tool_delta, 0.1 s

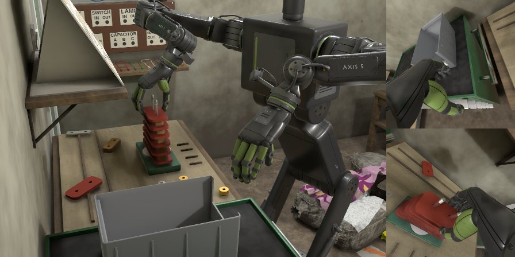R -126 456 1212, -1 100 1, -94 0 -34, 52, tips 16 13 124, 21 81 125, 4 80 125, -13 78 122, -27 84 110. L 128 446 817, 1 100 1, 78 -1 62, 78, tips 15 0 124, 21 -93 126, 4 -93 125, -13 -94 122, -27 -93 108. Base. Camera 630, 0 40 92, 100 1 0

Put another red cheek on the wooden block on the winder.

R500500501500500500506t500496500i500504500m500504500r500505500l500505500 L500500500500500500501t500500500i500500500m500500500r500501500l500498500 B500500500
